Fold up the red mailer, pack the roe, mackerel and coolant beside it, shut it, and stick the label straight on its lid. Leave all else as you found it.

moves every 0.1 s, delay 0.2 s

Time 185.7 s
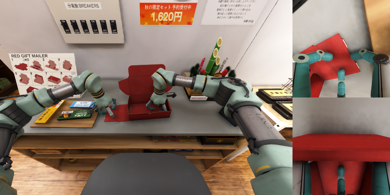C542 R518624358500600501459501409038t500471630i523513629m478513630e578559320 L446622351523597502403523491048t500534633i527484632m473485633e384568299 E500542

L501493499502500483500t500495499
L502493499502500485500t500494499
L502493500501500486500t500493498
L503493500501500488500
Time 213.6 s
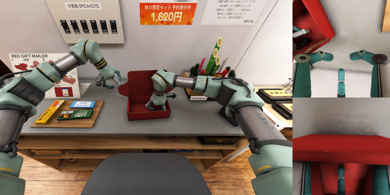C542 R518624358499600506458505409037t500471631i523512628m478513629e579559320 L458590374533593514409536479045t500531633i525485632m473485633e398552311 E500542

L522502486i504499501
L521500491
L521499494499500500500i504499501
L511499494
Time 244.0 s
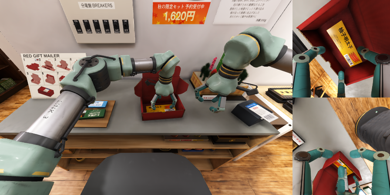C542 R568580327499600505410501457046t500469633i527516633m473516633e624536286 L519599348500600500491500600092t500555647i546473647m453473647e451537322 E500542

L423494465
L418498472
L415499478
L413499482
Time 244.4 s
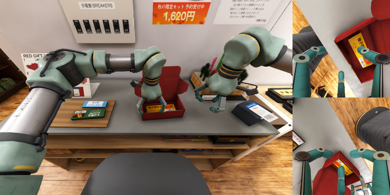C542 R568580327499600505410501457046t500469633i527516633m473516633e625536286 L502595336500600501491499600092t500555647i546473647m453473647e433536321 E500542

L411499488
L409500493
L404501502
L398501510
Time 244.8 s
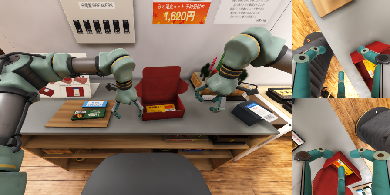C542 R568580327499600505410501457046t500469633i527516633m473516633e625536286 L476594330500600501491499600092t500555647i546473647m453473647e407536314 E500542

L396502519
L398503524
L409506525
L423508523
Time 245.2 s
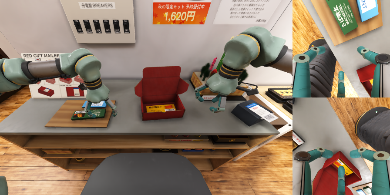C542 R568580327499600505410501457046t500469633i527516633m473516633e625536286 L441595334500600500491500600092t500555647i546473647m453473647e380537294 E500542

L446520516
L468533510
L486533504
L495522501
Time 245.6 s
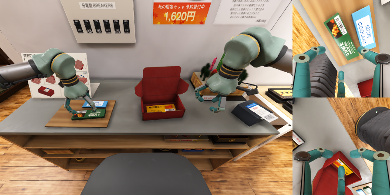C542 R568580327499600505410502457046t500469633i527516633m473516633e625536286 L420598341500600500491500600092t500555647i546473647m453473647e373539287 E500542

hold
hold
hold
hold
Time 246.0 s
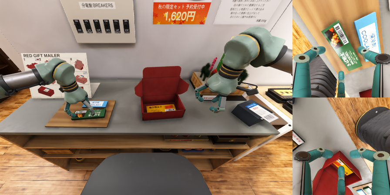C542 R568580327499600505410502457046t500469633i527516633m473516633e625536286 L416607342500600500491500600092t500555647i546473647m453473647e372543287 E500542

hold
hold
L501499499
L502499499
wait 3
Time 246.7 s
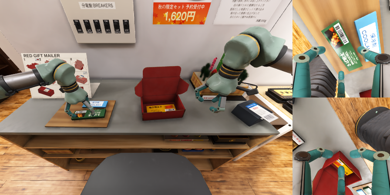C542 R568580327499600505410502457046t500469633i527516633m473516633e625536286 L416607342500600500491500600092t500555647i546473647m453473647e372543287 E500542

hold
L500506499
L501514500
L501520500
L501522500
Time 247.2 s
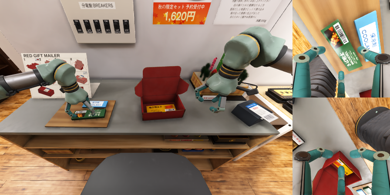C542 R568580327499600505410502457046t500469633i527516633m473516633e625536286 L416608342500600500491500600092t500555647i546473647m453473647e372544287 E500542

L500521499
L500520499
L500514499
hold
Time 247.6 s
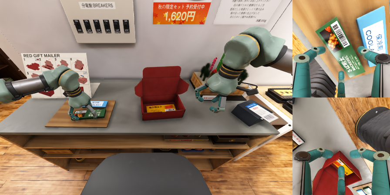C542 R568580327499600505410502457046t500469633i527516633m473516633e625536286 L417615342500600500491500600092t500555647i546473647m453473647e372548288 E500542

hold
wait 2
Lt500491500i493504500m507504500
Lt500488498i490506497m510506497
Lt500488497i490506496m510506497
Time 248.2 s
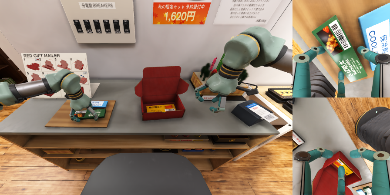C542 R568580327499600505410502457046t500469633i527516633m473516633e625536286 L417618342500600500491500600092t500555647i546473647m453473647e372549288 E500542

Lt500498500i497502500m503502500
Lt500492500i493506500m507506500
Lt500486499i486510499m514510499
Lt500484498i485511497m516511497
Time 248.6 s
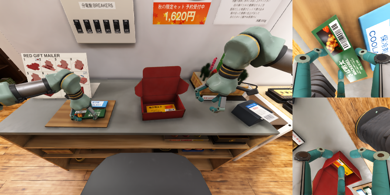C542 R568580327499600505410502457046t500469633i527516633m473516633e625536286 L417618342500600500491500600076t500548646i539476645m461476645e372549288 E500542

Lt500483497i486511497m514512497
Lt500482497i490512497m509512497
Li494512498m505513498
Li495513498
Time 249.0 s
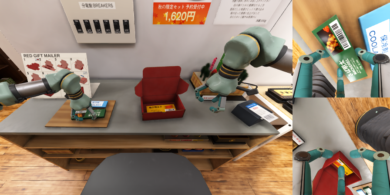C542 R568580327499600505410502457046t500469633i527516633m473516633e625536286 L417618342500600500491500600065t500547646i531478645m470478645e372549288 E500542

Lt500483497i496514498m504514498
L500497499
L500493499t500483497i497514497m503515497
L502480498
L506461497i498514498m502514498
L518448493
L536443487
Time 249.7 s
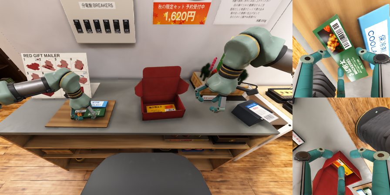C542 R568580327500600505410502457046t500469633i527516633m473516633e625536286 L417613342500600500491500600065t500549646i530480645m469481645e372547288 E500542

L553450482i500513498m501513498
L563461481
L568473480i500514498m500514498
L571481481
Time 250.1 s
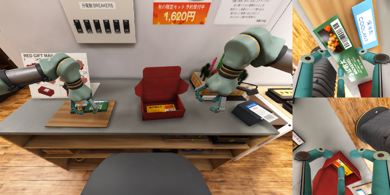C542 R568580327500600505410502457046t500469633i527516633m473516633e625536286 L428599339500600500491500600065t500549646i531481646m469481646e375541290 E500542

L573486483
L574490488e551492540
L575494493e556494540
L575496499e559496538
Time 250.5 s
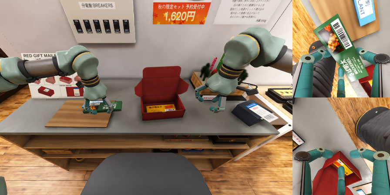C542 R568580327500600505410502457046t500469633i527516633m473516633e625536286 L449593333499600500491500600065t500550647i531482646m469482646e385536300 E500542

L575498503e564499536
L576498506e568500533
L576498507e571501529
L575499508i489507496m511507496e571501524
